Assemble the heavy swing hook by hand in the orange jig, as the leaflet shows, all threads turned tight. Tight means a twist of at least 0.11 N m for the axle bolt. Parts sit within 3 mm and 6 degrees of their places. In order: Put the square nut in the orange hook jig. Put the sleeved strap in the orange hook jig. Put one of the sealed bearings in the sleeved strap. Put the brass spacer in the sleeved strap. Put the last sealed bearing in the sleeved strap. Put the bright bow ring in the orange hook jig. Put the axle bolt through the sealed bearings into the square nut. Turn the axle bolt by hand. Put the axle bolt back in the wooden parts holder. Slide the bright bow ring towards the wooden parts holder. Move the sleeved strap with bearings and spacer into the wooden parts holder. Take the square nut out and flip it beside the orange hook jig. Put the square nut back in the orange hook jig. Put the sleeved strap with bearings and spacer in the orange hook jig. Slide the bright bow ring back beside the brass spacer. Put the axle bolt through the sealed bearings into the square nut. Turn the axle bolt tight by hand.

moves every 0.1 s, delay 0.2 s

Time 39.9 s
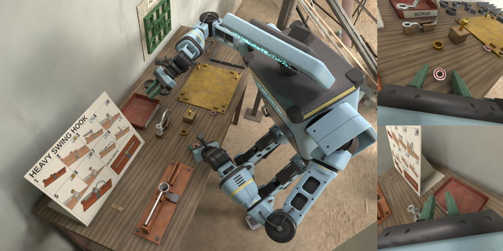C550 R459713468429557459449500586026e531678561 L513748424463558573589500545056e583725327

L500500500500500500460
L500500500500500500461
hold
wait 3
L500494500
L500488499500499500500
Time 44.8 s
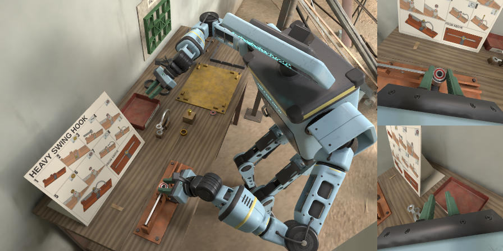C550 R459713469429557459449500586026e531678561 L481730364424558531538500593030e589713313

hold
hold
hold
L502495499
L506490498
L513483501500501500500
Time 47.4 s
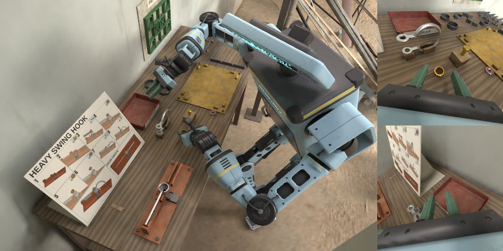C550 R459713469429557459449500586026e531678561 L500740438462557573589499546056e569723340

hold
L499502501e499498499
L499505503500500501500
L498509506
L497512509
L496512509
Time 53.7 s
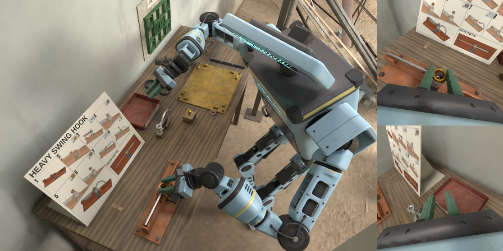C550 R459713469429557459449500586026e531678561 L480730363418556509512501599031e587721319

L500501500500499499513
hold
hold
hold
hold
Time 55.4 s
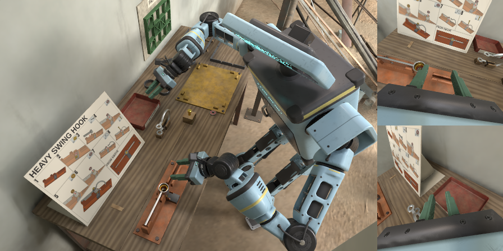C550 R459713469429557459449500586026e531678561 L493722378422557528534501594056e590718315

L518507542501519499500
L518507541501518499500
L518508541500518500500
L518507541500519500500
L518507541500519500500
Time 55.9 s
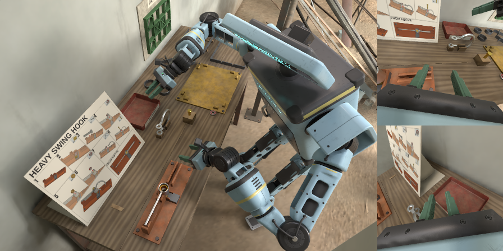C550 R459713468429557459449500586026e531678561 L503726401437557553565501576056e587720319

L519508540500519500500e485499512
L520508540500519500500e484499513
L519507540500518500500
L519507540500518499500
L519507540500519499500
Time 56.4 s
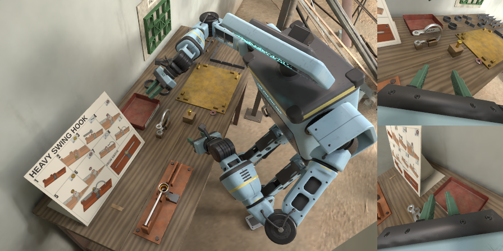C550 R459713468429557459449500586026e531678561 L513730424460557572588501548056e579720325

L520508539500519500500
L520508538500518500500
L520507538500518500500
L519506538500519500500
L518507537500518500500
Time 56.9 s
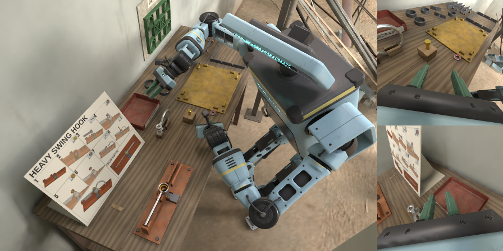C550 R459713468429557459449500586026e531678561 L523734446487557581599501515056e569722338

L518508535500517500500
L515509531500514500500
L512510525500509500500
L508511517500505500500
L504509510
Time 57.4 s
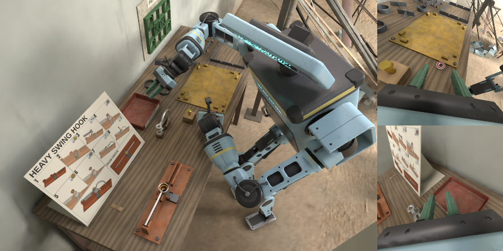C550 R459713469429557459449500586026e531678561 L533739466514557581598501482056e561722355

L501505504
L500502501500500500500
hold
hold
L499500502500501500500
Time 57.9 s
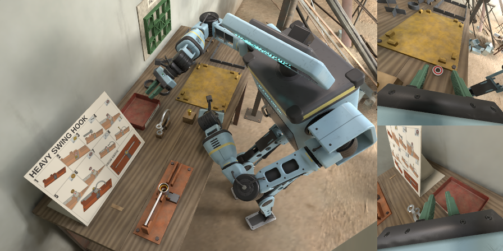C550 R459713468429557459449500586026e531678561 L535743471518557580597500478056e561723360

L499502503500502500500
L499505506500503500500
L499508508500503499500
L501509509500502500500
L502510508
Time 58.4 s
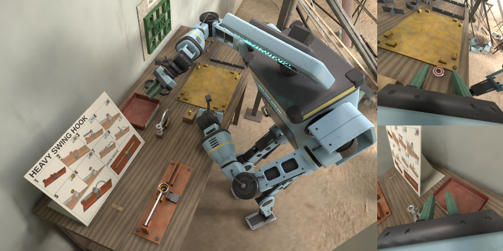C550 R459713469429557459449500586026e531678561 L535744473520557579597500475056e560723363

L502508505
L501505503
L500503502
hold
hold
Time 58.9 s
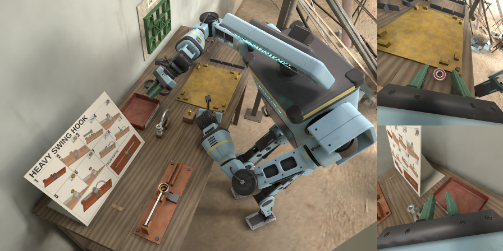C550 R459713468429557459449500586026e531678561 L535748476522557579596500473056e560725366

L500500500500500500460
L500500500500500500460
L500500500500500500460
L500500500500500500466
hold
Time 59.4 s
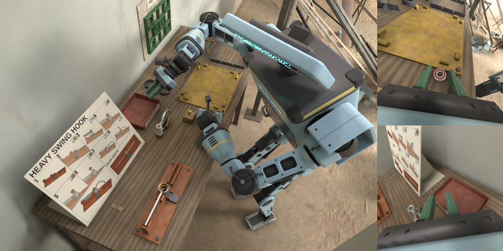C550 R459713468429557459449500586026e531678561 L536748477522557579596500473034e560725367

hold
L500495500
L499489499
L496480494500498500500
L493475486500494500500
L486480472500489500500
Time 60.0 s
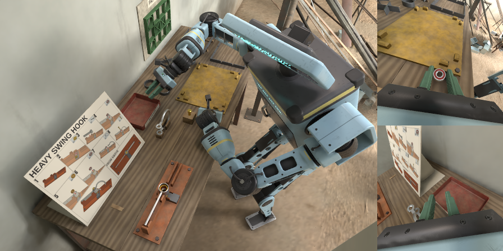C550 R459713469429557459449500586026e531678561 L535746476522557579596500473031e560724366

L479487460500485499500
L476492456500483499500
L476492456500483500500
L476492455500482500500
L476493455500482500500
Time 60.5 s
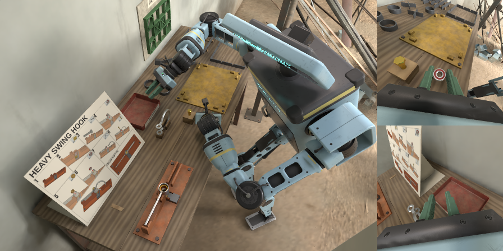C550 R459713468429557459449500586026e531678561 L527737460504558582600500495031e562721350

L476493454500483500500
L476492455500483500500
L476493455500483500500
L476493453500482500500
L476492453500482500500
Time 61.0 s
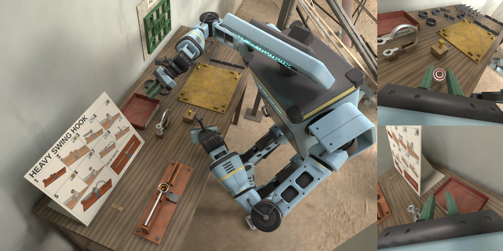C550 R459713468429557458449500586026e531678561 L514732434477558578596500529031e571719332

L476492454500482501500
L476493453500482501500e514491481
L476493452500483500500
L476492451500482500500
L477492452499482500500
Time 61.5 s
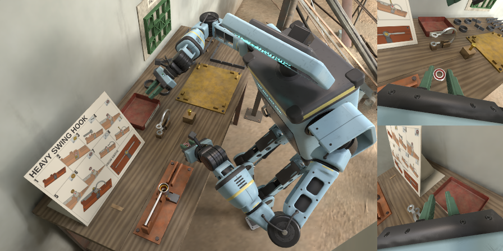C550 R459713469429557459449500586026e531678561 L501728408451557566581500559031e580715320

L477492452499482500500
L477493452500483500500
L478493454500483500500
L480494456500484500500
L484499464500487500500
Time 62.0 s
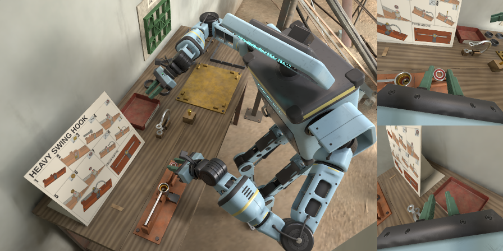C550 R459713469429557459449500586026e531678561 L488724381432557546557500582031e586712314

L488504473499490500500
L493509485499494500500
L498510495
L500506499
L500501500
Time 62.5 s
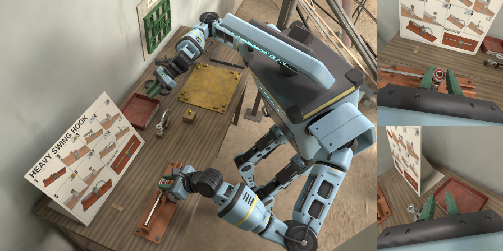C550 R459713468429557459449500586026e531678561 L480724364424558530538501593031e588711312

L500500500
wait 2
L500502500
L500504500
L500506501
L500507501501499501500
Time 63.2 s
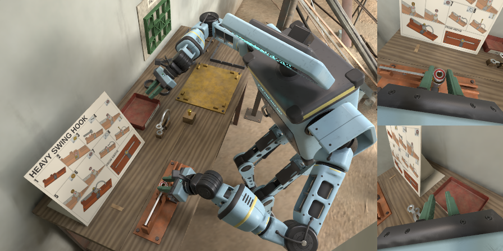C550 R459713468429557459449500586026e531678561 L480726363424558530537501593031e588712313

L500507500
L500505500500500500500
L499504500
L500504500
hold
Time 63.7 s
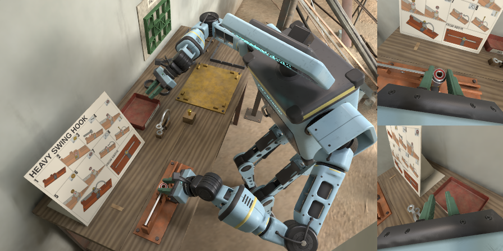C550 R459713468429557459449500586026e531678561 L480730364424557530537501593031e589714313

hold
hold
L500503500500500499513
hold
hold
hold
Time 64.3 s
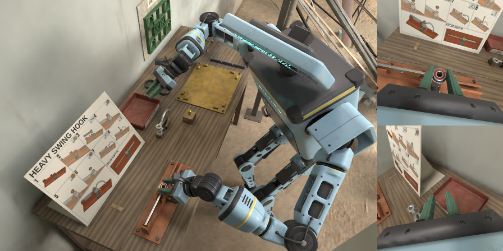C550 R459713469429557459449500586026e531678561 L480730364424557530537500593037e589714313

hold
hold
R502500498500498500510 L503496499
R504501496499496500500 L506491497
R508501494499491500500 L512483492500499500500e508489489
R512502491500487500500 L517478486500497500500
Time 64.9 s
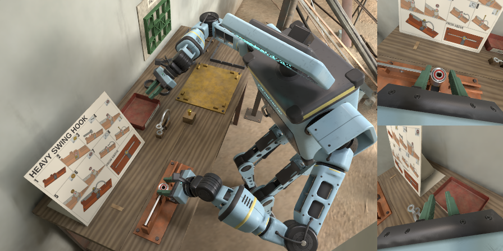C550 R459713468430557458448500586030e531678561 L481730363424557530537500593044e589714313

R516502489500484500500 L523476477500494500500
R518503487499482500500 L527480468500490500500
R519503487499481500500 L528486461500487500500
R519503487500481500500 L527491457500485500500
R518503487500481500500 L527494455500484500500e537485485
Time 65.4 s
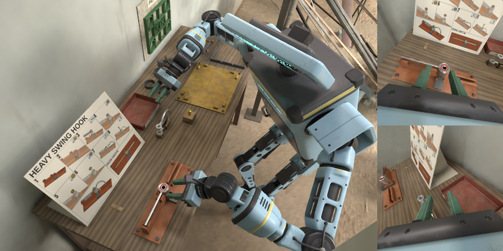C550 R466714463442557441429500570036e534678563 L491719353421557523528500596044e599708305

R517505487499482500500 L527495455500484500500
R514510486499485501500 L526495457500485500500
R509515486499489501500 L525495460500486500500
R503514488500494500500e490501493 L521496466500488500500
R500512492500497499500e492501494 L516497473500490500500
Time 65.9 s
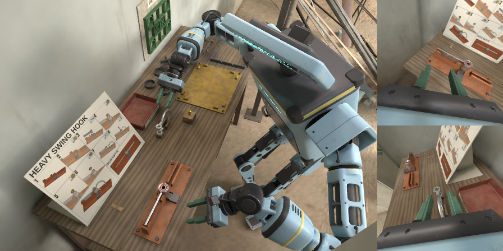C550 R476717456465556425410500543036e534678563 L507715329418557499499500600044e619700298

R499506496500499500500 L511497481500493499500
R500503499 L507498488500496499500
L504500494500498500500
hold
hold
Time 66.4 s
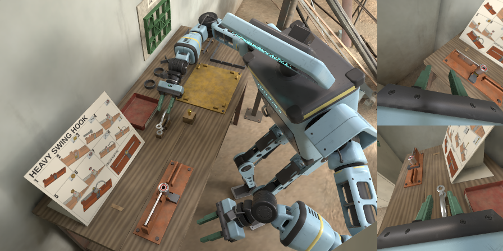C550 R476722452469556423407500537036e530679560 L515713316419557486483500598044e629694296

hold
R500503499 L500500500
R499507497
R498513495
R498516494501501500500
R498517493
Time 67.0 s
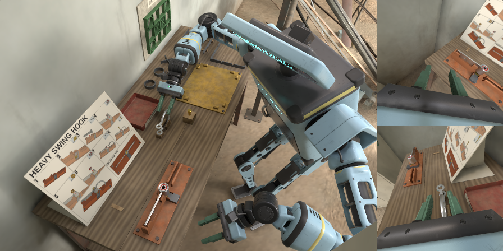C550 R476724451469556423407500537036e530680560 L515713316419557485482500598044e630693296

R497514493
R497511494
R498507496
R500504498
hold
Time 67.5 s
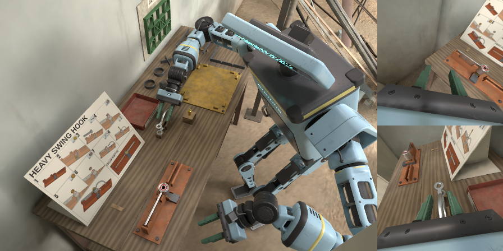C550 R475732448469556424407500538036e526683556 L515713316419557485482500598044e630693296

R500500500
R500500500500500501464
hold
R500500500
hold
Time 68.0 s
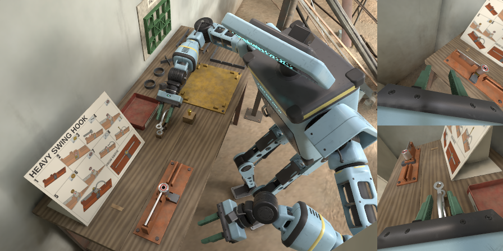C550 R475733447468556424407499538032e526684556 L515713316419557485482500598044e630693296

hold
hold
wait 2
R500494500
R500487500
R500475498
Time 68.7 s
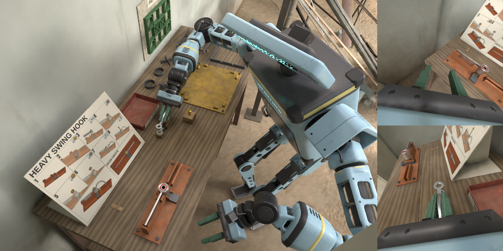C550 R475733447468556424407499538010e526684556 L515713316419557485482500598044e630693296

R501467493
R505470478e488493490
R510480461e477497478
R511491451
R512497448500500499500
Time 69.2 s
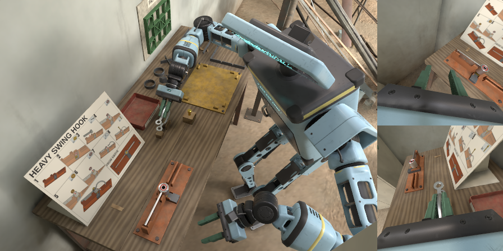C550 R476719440468556424407499538010e524681555 L515713316419557485482500598044e630693296

R513500448
R513499448
R513500448500499500500e478512454
R513500448e480507451
R512500450e484507451
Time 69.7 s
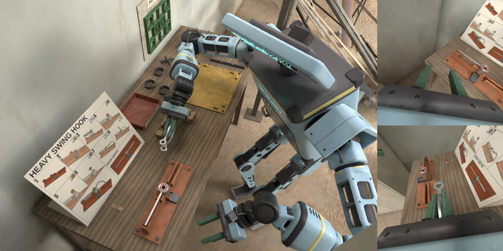C550 R483718412469556423407500538010e509687533 L515713316419557485482500598044e630693296

R512500452e489509452
R510501460e493507460
R508504470
R505508483
R502509493
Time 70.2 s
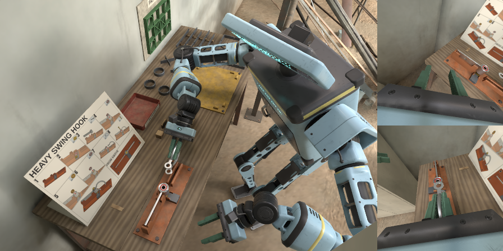C550 R489719386470557423407500537010e501691507 L515713316419557485482500598044e630693296

R500507499
hold
hold
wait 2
R499501500
R498504499
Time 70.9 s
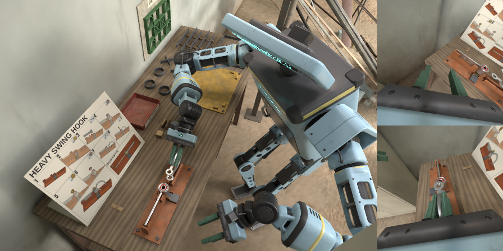C550 R490722383469556423407500537010e501694502 L515713316419557485482500598044e630693296

R498509498
R497513498500501500500
R498514498
R500513499
R500509499
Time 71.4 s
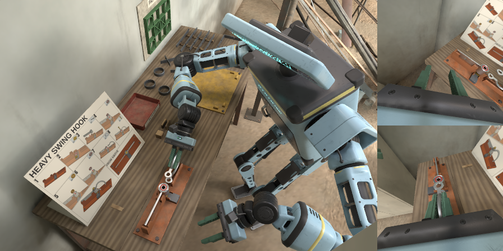C550 R488727382469556424407500538010e502696501 L515713316419557485482500598044e630693296

R500506500
R500502500
hold
R499500498e498495498
R498500496e498495495
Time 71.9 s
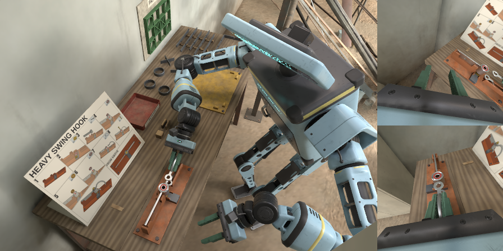C550 R488730382469556424407500538010e503699501 L515713316419557485482500598044e630693296

R498499494e499498494
R497499493
R497499492
R497499492
R496500490
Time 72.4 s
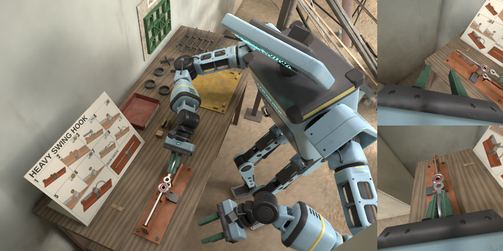C550 R487730379469556424407500538010e502698498 L515713316419557485482500598044e630693296

R495500489
R496499490
R497499492
R498499494
R498499496
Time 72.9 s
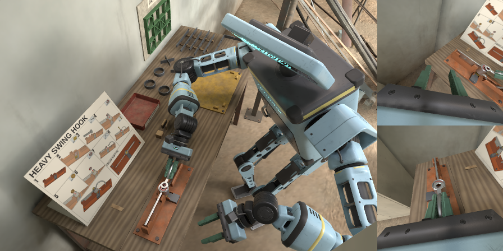C550 R485730373469557424407500538010e502698493 L515713316419557485482500598044e630694296

hold
R500500499
hold
R500500500500500500520
hold
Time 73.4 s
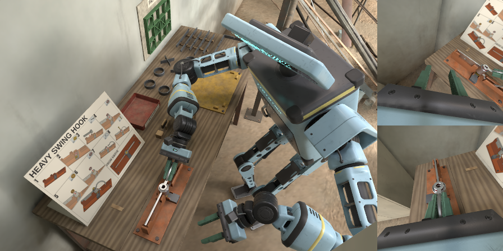C550 R484730372469556424407500538010e502698491 L515713316419557485482500598044e630694296

hold
hold
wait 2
R502496504
R503490507
R504480511
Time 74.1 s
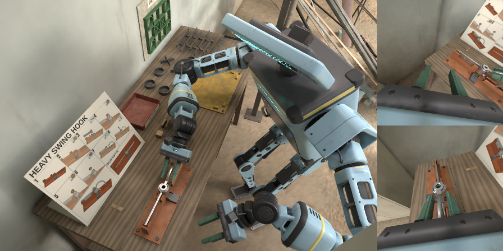C550 R484730372469556424407500538030e502698491 L515713316419557485482500598044e630694296

R505472514e495482514
R505469512
R503471508
R502478504
R500486502
